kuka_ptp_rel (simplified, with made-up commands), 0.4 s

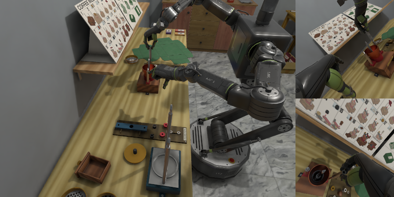R joints 118 18 -114 87 80 -69 83, 583 -59 265, 1 0 -100, 98 -19 1, 5, tips 15 35 124, 24 56 125, 6 55 125, -10 43 56, -22 42 51. L joints 96 74 -105 123 36 -25 56, 510 213 218, 43 -24 -87, -77 41 -49, 65, tips 15 8 124, 15 -101 125, 6 -43 74, -10 -40 66, -21 -39 59. Torso joints 357. Base. Camera 448 977 760, 11 -74 -66, -99 -14 0

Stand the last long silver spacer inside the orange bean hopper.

R: PTP_REL {A1 -0.57, A2 0.19, A3 -0.33, A4 0.70, A5 -1.16, A6 0.61, A7 1.15}
R: GRIP(0.0)
L: GRIP(65.4)
